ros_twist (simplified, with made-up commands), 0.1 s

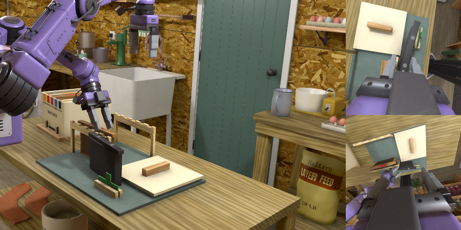R 583 -71 1302, 0 0 -100, 0 -100 0, 94. L 471 -8 1043, 2 -54 -84, -100 -3 0, 39. Base. Camera -266 -1157 1464, 65 71 -26, 74 -67 5

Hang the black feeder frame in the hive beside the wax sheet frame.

right_twist: {linear: {x: 0.000, y: 0.000, z: 0.000}, angular: {x: 0.00, y: 0.00, z: 0.00}}
right_gripper: {position: 0.094}
left_twist: {linear: {x: -0.022, y: -0.060, z: -0.013}, angular: {x: -0.02, y: 0.01, z: -0.18}}
left_gripper: {position: 0.039}
cmd_vel: {linear: {x: 0.000, y: 0.000}, angular: {z: 0.00}}
